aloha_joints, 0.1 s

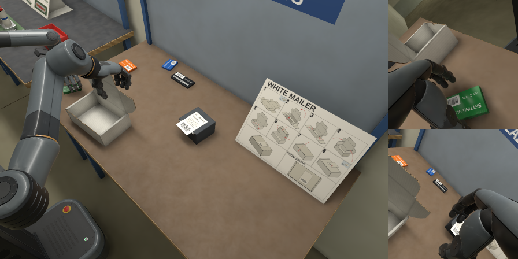R joints 34 82 -29 135 63 -69 47, 527 -211 1211, 0 0 -100, 97 25 0, 52, tips 17 13 123, 27 81 125, 6 81 124, -16 81 121. L joints 30 54 -39 75 100 -75 -90, 519 312 899, 0 1 -100, 13 99 1, 84, tips 17 4 124, 28 -96 125, 6 -96 125, -17 -97 121. Torso joints 817. Base. Camera 284 -877 1811, 42 46 -78, 74 -68 0
[0.516, 0.945, -0.682, 1.315, 1.752, -1.301, -1.572, 0.87, 0.017, 0.004, 0.124, 0.028, -0.096, 0.125, 0.006, -0.096, 0.125, -0.017, -0.097, 0.121, 0.593, 1.425, -0.498, 2.348, 1.097, -1.213, 0.827, 0.54, 0.017, 0.013, 0.123, 0.027, 0.081, 0.125, 0.006, 0.081, 0.124, -0.016, 0.081, 0.121, 0.817, 0.000, 0.000, 0.000]

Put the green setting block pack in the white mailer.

[0.520, 0.904, -0.693, 1.253, 1.734, -1.288, -1.610, 0.87, 0.017, 0.004, 0.124, 0.028, -0.097, 0.125, 0.006, -0.097, 0.125, -0.017, -0.097, 0.121, 0.594, 1.424, -0.499, 2.347, 1.097, -1.213, 0.827, 0.54, 0.017, 0.013, 0.123, 0.027, 0.081, 0.125, 0.006, 0.081, 0.125, -0.016, 0.082, 0.121, 0.817, 0.000, 0.000, 0.000]
